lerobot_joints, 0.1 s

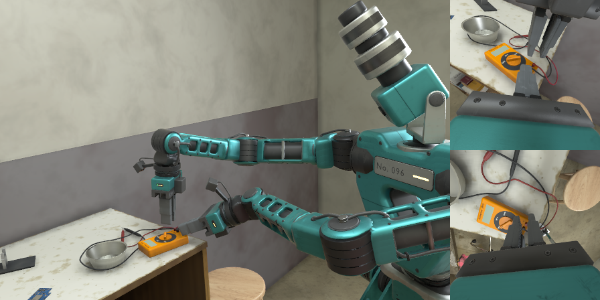R joints 83 51 -67 77 -102 104 59, 534 -356 59, 6 -5 -100, -58 -81 0, 16. L joints 76 -19 -92 68 -166 51 74, 502 -307 40, 72 -58 -38, -63 -78 0, 0. Torso joints 11. Camera 717 588 439, -35 -91 -21, -93 36 -6
{"right_j1.pos": 83.2, "right_j2.pos": 50.5, "right_j3.pos": -67.1, "right_j4.pos": 77.5, "right_j5.pos": -102.3, "right_j6.pos": 104.2, "right_j7.pos": 59.3, "right_grip.pos": 17, "left_j1.pos": 76.3, "left_j2.pos": -19.3, "left_j3.pos": -91.8, "left_j4.pos": 67.8, "left_j5.pos": -165.6, "left_j6.pos": 51.3, "left_j7.pos": 74.0, "left_grip.pos": 0, "t1.pos": 11.5}

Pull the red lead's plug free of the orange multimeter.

{"right_j1.pos": 82.5, "right_j2.pos": 50.3, "right_j3.pos": -67.1, "right_j4.pos": 76.4, "right_j5.pos": -101.9, "right_j6.pos": 103.7, "right_j7.pos": 58.6, "right_grip.pos": 17, "left_j1.pos": 75.9, "left_j2.pos": -19.6, "left_j3.pos": -92.2, "left_j4.pos": 66.7, "left_j5.pos": -164.0, "left_j6.pos": 51.1, "left_j7.pos": 73.2, "left_grip.pos": 0, "t1.pos": 10.9}
